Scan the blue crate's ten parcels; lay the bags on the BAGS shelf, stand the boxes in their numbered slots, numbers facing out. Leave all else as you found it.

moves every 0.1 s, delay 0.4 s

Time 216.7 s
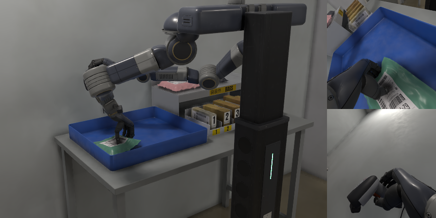C518 R416588663413548502452413513037t515518624i521569625m504570625r487569622l472567609e551591655 L452657627485598489418482445033t516479625i521431625m504432626r487431622l473431609e443571551

Lt499495499m500506499l500505500
Li500506500m500506500r500506499l500505500
Rt500529493 Lt499495499i500506500m500505500r500506499l500505500
Li500507499m500505500r500506500l500505500
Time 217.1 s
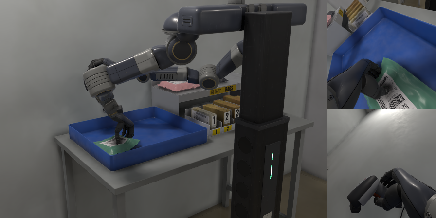C518 R416588663413549502452413513037t515518624i521569625m504570625r487569622l472567609e551591655 L452658627485598489419482445028t516479625i521435626m504437626r487436622l472437609e443571551

Li500508499m500506499r500505500l500506500
Li500508499m500506499r500506500l500506500
Lm500506499r500507499
Li499507499m500506500r500507499
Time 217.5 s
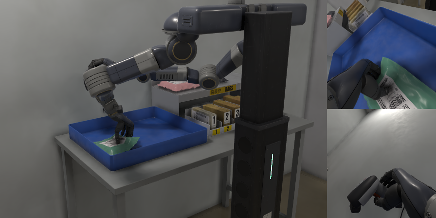C518 R416588663413548502452413513037t515517624i521569625m504570625r487569622l472567609e551591655 L453657627486598489419482445024t516481625i521440626m504444626r487442622l472443609e443571551

Lt499489499i499504499m501501500
Lt500479496i499508497m501503498
Lt501469493i499513495m501505497
Lt502467490i499514494m501508496
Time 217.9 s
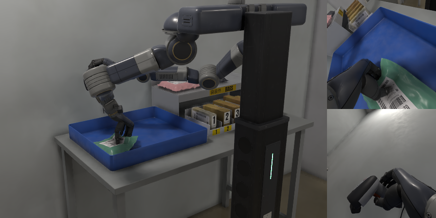C518 R416588663413548502452413513037t514517624i521569625m504570625r487569622l472567609e551591655 L453657627486598489418482445019t516482625i522447626m503449625r487448622l472449610e443571551

Lt501471491
Lt501472491i497511495m500507497
Lt501472491m500507497
Lt501471491
